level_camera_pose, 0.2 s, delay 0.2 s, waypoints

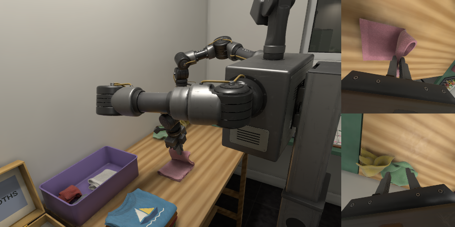R 52 476 1300, 0 100 0, 2 0 -100, 41. L 22 562 920, 18 94 27, 52 -33 79, 8. Base. Camera 662, -2 37 93, 100 4 0
R513619575500600500502500400041 L505641480518594527552467579008 B500500500

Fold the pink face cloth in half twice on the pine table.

L500649472523591535550458575008
